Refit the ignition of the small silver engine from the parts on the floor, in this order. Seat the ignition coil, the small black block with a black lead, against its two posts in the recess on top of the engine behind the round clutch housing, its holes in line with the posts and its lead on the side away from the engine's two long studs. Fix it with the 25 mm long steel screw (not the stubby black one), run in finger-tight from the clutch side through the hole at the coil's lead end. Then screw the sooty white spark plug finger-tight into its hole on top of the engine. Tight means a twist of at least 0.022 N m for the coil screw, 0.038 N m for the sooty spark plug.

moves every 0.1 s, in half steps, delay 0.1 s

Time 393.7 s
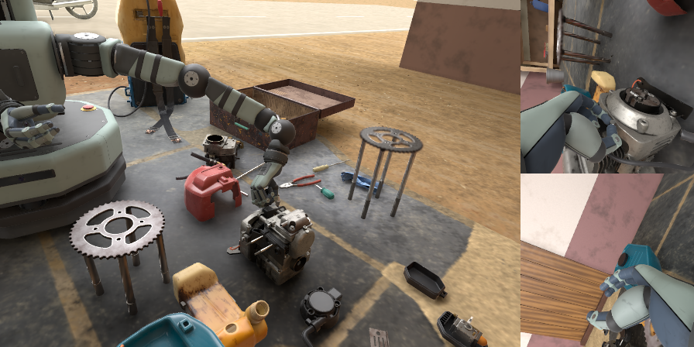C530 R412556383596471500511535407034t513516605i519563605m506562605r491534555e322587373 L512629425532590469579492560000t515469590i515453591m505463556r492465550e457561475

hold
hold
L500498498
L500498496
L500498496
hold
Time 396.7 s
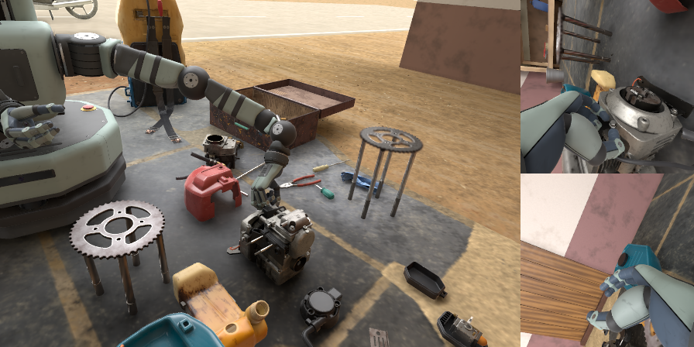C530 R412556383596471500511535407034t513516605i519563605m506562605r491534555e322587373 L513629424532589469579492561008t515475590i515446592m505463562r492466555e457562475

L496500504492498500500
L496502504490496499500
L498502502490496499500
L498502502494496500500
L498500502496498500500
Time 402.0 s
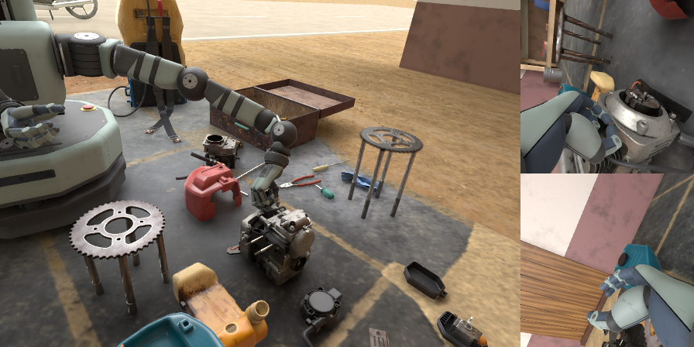C530 R412556383596471500511535407034t513516605i519563605m506562605r491534555e322587373 L512629424530592473579492560000t515470590i516453591m506463556r492465549e456562473

L500498498
L500498498
hold
L498498500t501498499r500500501
hold
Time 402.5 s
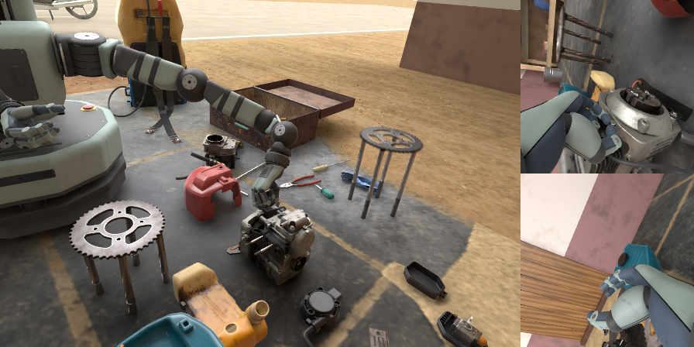C530 R412556383596471500511535407034t513516605i519563605m506562605r491534555e322587373 L512629423530592473579492561000t515469590i516453591m506463556r492465549e456563472

hold
L498498502i500502500
L496496502502500502500
hold
L498496500502500502500
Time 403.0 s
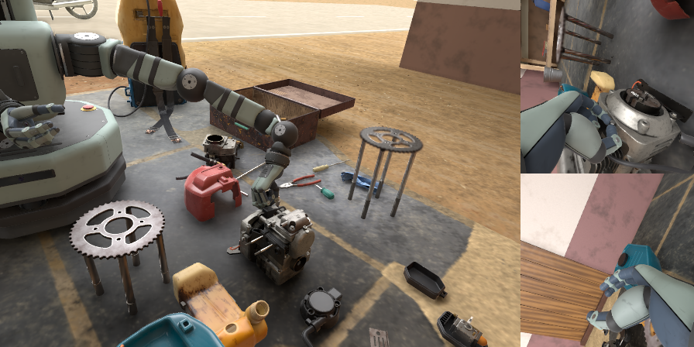C530 R412556383596471500511535407034t513516605i519563605m506562605r491534555e322587373 L512629423529592474579492560000t515469590i516454592m506463556r492465550e456563472

L500496500
L500496498502500500500
hold
L500498498
hold
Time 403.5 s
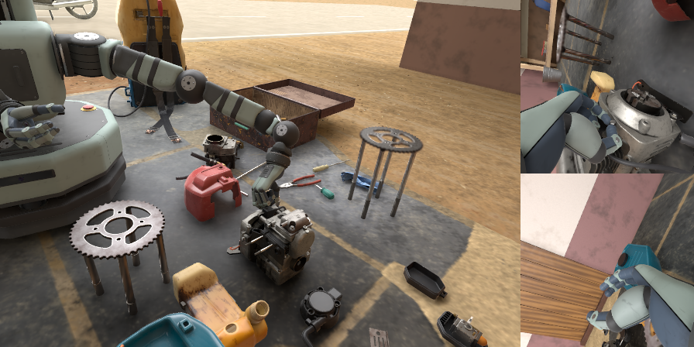C530 R412556383596471500511535407034t513516605i519563605m506562605r491534555e322587373 L512629423528593475579492560000t515469590i516454592m506463556r492465550e456564471

hold
hold
Lt500499500
Lt500499500i500501500
Lt500501500i500499500
hold
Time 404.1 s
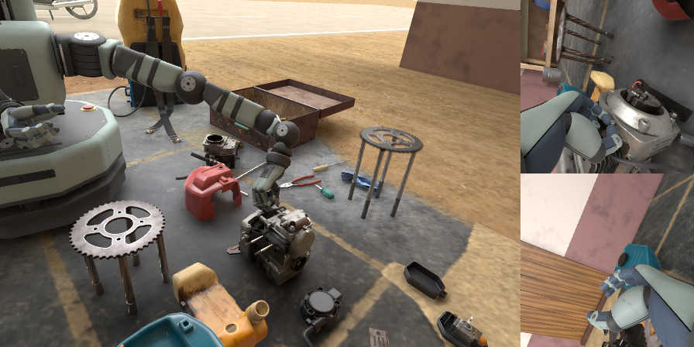C530 R412556383596471500511535407034t513516605i519563605m506562605r491534555e322587373 L512629423528593475579492560000t515470590i516454592m506463556r492465550e456564471

Lt500502500i500498500
Lt500502500i500498500
Lt500505500i499494500
Lt500504500m500500503r500501503
Lm500500504r500501504
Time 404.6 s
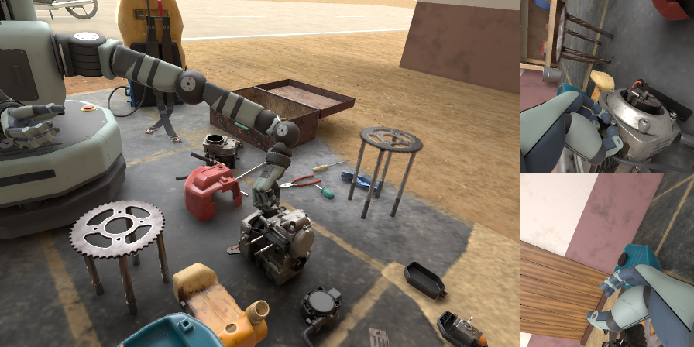C530 R412556383596471500511535407034t513516605i519563605m506562605r491534555e322587373 L513629423528593475579492560005t515473590i515449592m506463556r492465550e456564471

Li500498500m500500505r500501504
Lt499500501m500501503
Lm499500502
L498496500498498500500m499500502r500500501
L498498502496496500500
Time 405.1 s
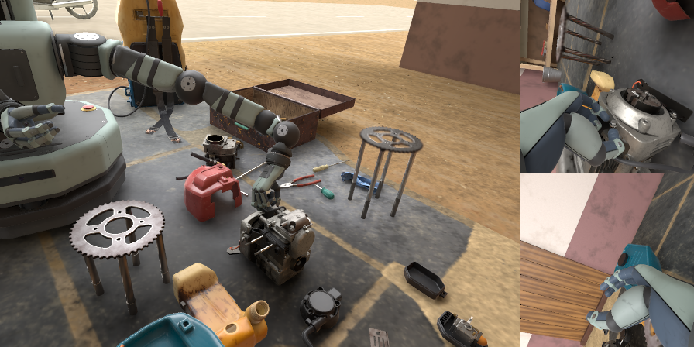C530 R412556383596471500511535407034t513516605i519563605m506562605r491534555e322587373 L512629423528593475579492560008t514475591i515446592m505464562r492466555e456564471

L498498504492490498500
L498500504486486497500m500499500
L496500504484484499500
L496500504484484499500
L496498504486486499500
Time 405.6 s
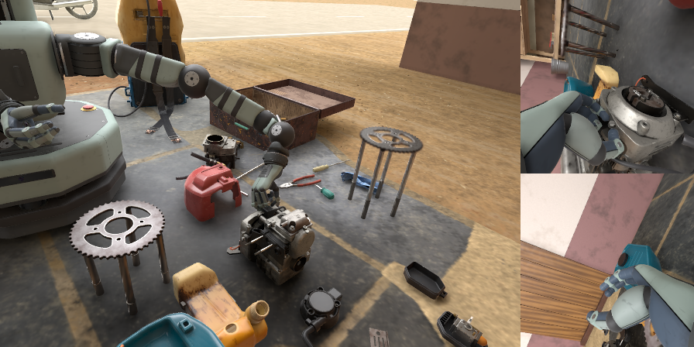C530 R412556383596471500511535407034t513516605i519563605m506562605r491534555e322587373 L512630423532589469572498570008t514475591i515446591m505463562r492466555e457560478

L496498504490490499500
hold
L500498502498498500500
hold
hold
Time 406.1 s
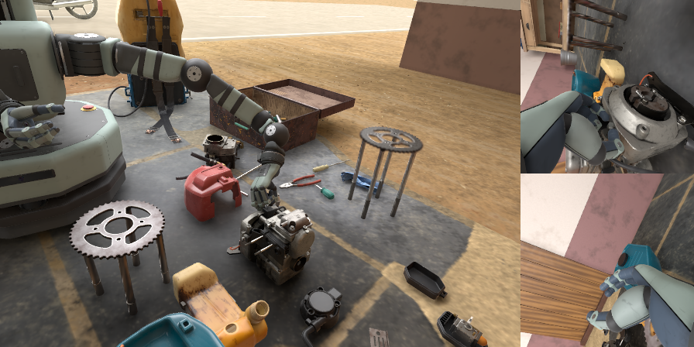C530 R412556383596471500511535407034t513516605i519563605m506562605r491534555e322587373 L512630424534587465567503574008t514475591i515446592m505463562r492466555e458558480

L498498500
hold
L498500498
Li499501500
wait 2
Lt500497500i500503501
Lt500496500i500505501
hold
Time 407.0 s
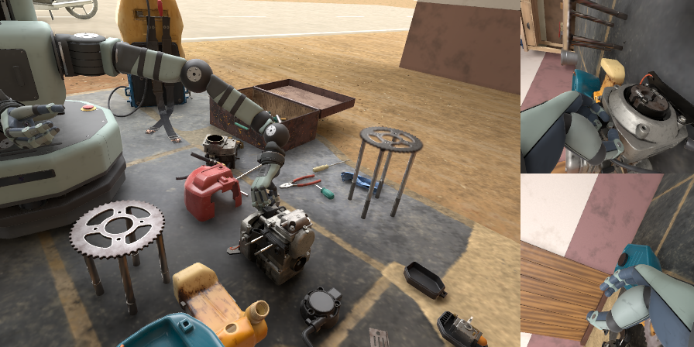C530 R412556383596471500511535407034t513516605i519563605m506562605r491534555e322587373 L512630424534587465567503574005t514473591i515448592m505463562r492466555e458558480

Li501505500
L500500500t501498500i501506500
Lt501497500
Lt500501499i500501499
L498502502t500499498i500502498m500500499
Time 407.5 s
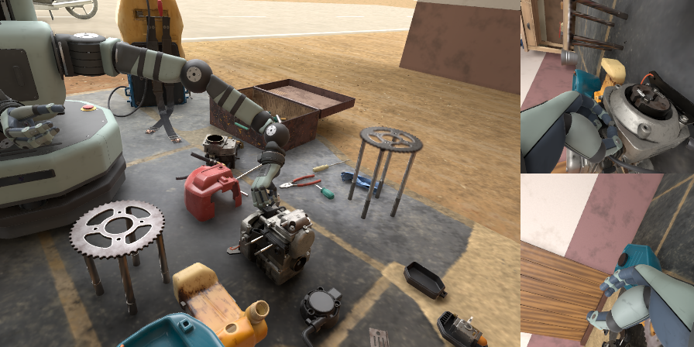C530 R412556383596471500511535407034t513516605i519563605m506562605r491534555e322587373 L512629423534587465567503574000t514471591i516453592m505463562r492466555e458559480

Lt501496497i501504497m500500497r500500498
Lt501496498
Li501503499m500500497r500500497
Lm500500497
Li500503499r500500498
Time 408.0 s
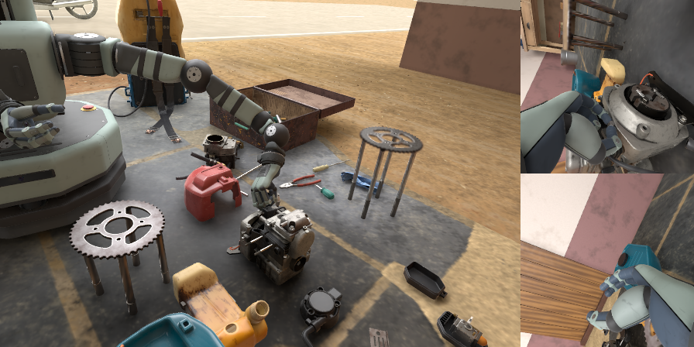C530 R412556383596471500511535407034t513516605i519563605m506562605r491534555e322587373 L512630423534587465567503574000t514470590i516454591m505463559r492466552e458559480

Lm500500497r500500498
hold
hold
Lr500499499
hold
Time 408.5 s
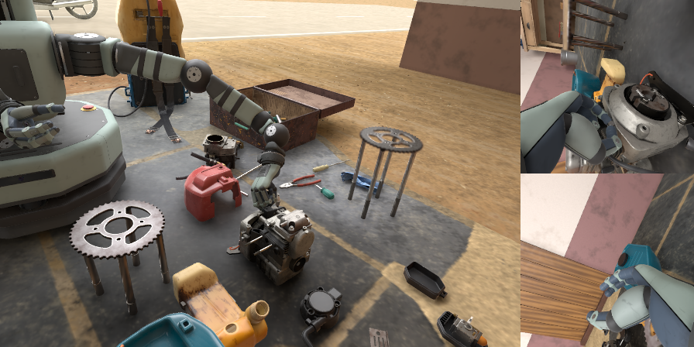C530 R412556383596471500511535407034t513516605i519563605m506562605r491534555e322587373 L512630423534587465567503574000t514470590i516454591m505463556r492466550e458559480

hold
L498498502500502500500
hold
L500496502500502500500
L500494502500504500500
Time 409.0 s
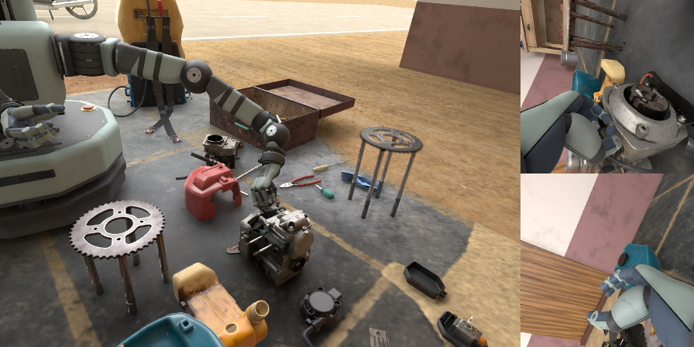C530 R412556383596471500511535407034t513516605i519563605m506562605r491534555e322587373 L512630424534587465568503573000t515470590i516454591m505463556r492465550e457559480

Lt500497499r500499499
L498496500502502500500t500498500i500502500
Lm500500501r499500500
L498496498500502500500r500501501
hold
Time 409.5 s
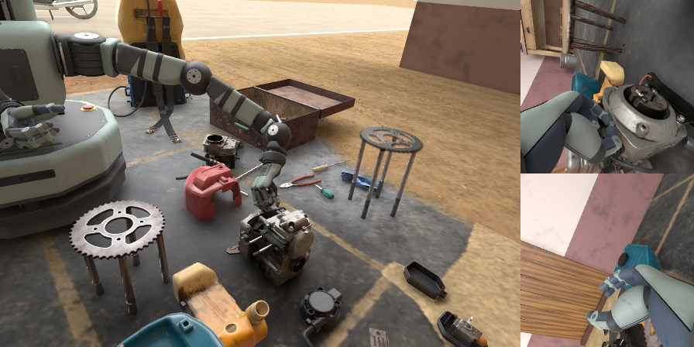C530 R412556383596471500511535407034t513516605i519563605m506562605r491534555e322587373 L512629424533588465570503572000t514470590i516454592m505463556r491465550e457560479

hold
hold
Lt500499500i500501500
L498498502t500501500i500499500
hold
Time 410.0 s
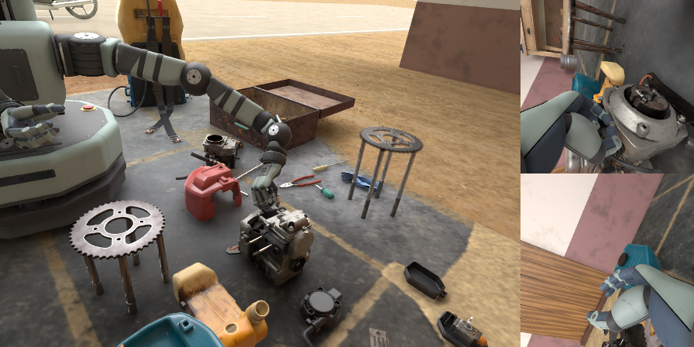C530 R412556383596471500511535407034t513516605i519563605m506562605r491534555e322587373 L512629424533588465570503571000t514471591i515453592m505463556r492465550e457561479

Lt500501500i500499500
Lt500502500i500499500
Lt500503500i499497500
Lt500505500i499493499m500500501r500500501
Lm500501503r500501503
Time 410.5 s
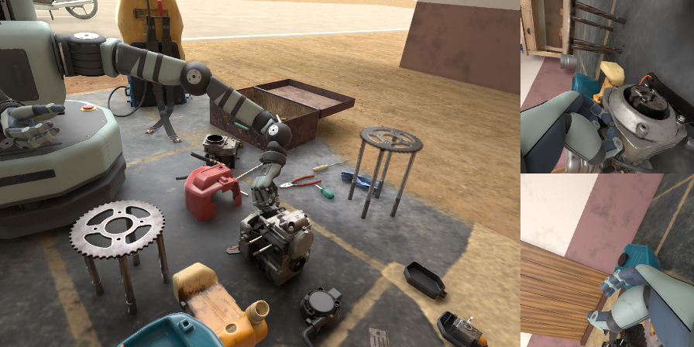C530 R412556383596471500511535407034t513516605i519563605m506562605r491534555e322587373 L512629424533588465570503572006t514474590i515450592m505463557r492465550e457561479

Lt500501500m500500504r500501504
Lm500500504r500500504
Lm500500503
Lm500500502
Lr500500501
L498496500
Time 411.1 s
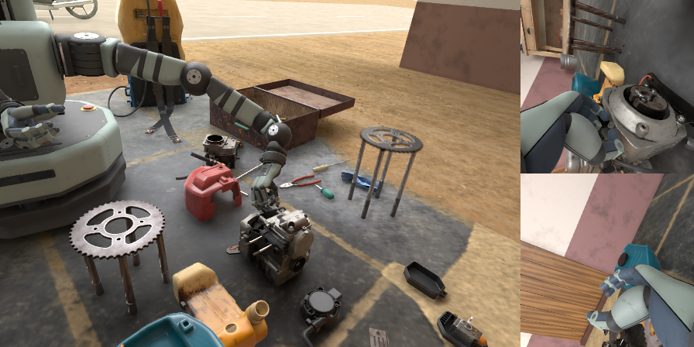C530 R412556383596471500511535407034t513516605i519563605m506562605r491534555e322587373 L512629424533588465570503572009t514475590i515445591m505464562r492466555e457561479

L498492500502496502500
L498486500504490506500
L498482500505484510500
L498480502507480514500
L496484502509478517500
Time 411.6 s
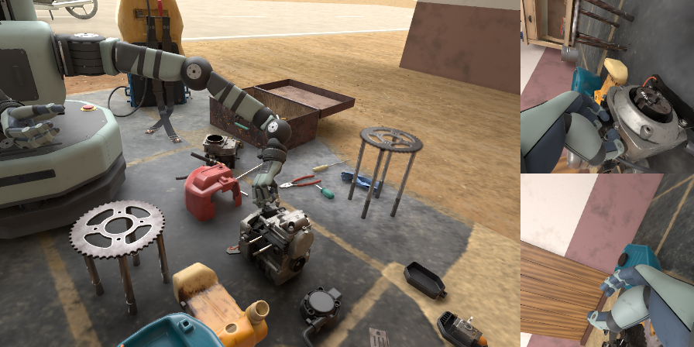C530 R412556383596471500511535407034t513516605i519563605m506562605r491534555e322587373 L512626424529591472561505579009t514475590i515445591m505464562r492466556e458555479

L496488502509476519500
L496490502509474519500
L498490502509474519500
L498490502509476519500
L496492502511476519500
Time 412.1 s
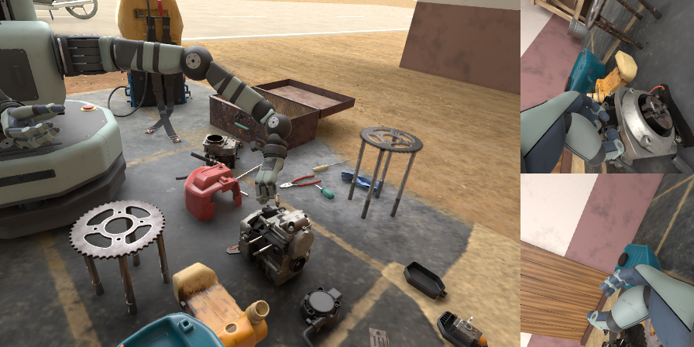C530 R412556383596471500511535407034t513516605i519563605m506562605r491534555e322587373 L511625425517598486540506592009t514475590i515445591m505464562r492466556e458549479

L498490502511474519500
L498490502509474519500
L498492502509476517500
L498492502507480514500
L498494502505484512500
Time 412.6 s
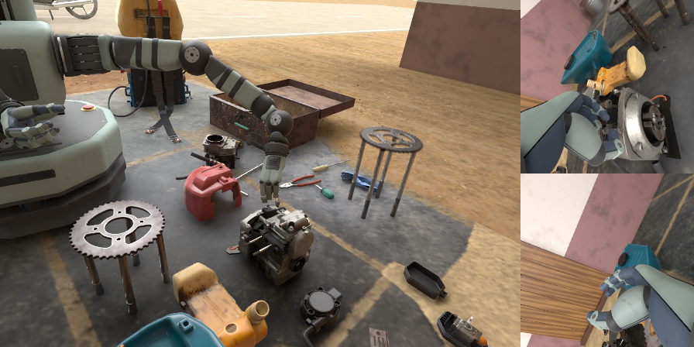C530 R412556383596471500511535407034t513516605i519563605m506562605r491534555e322587373 L510623426502600498517502598009t514475590i515445591m505464562r492466556e458545478

L500494502504484508500
L500496498502458504500
L498498498502428500500
L498496502502410500500
L500496504502400500500
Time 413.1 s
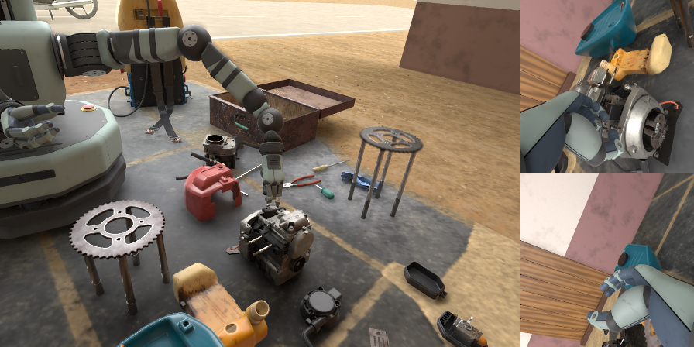C530 R412556383596471500511535407034t513516605i519563605m506562605r491534555e322587373 L510623426498600500467499594009t514475590i515445591m505464562r492466556e456533480

L500498504502394500500
L498498502502394498500
L500496500502392498500
L500496500502392498500
L500498500502392498500
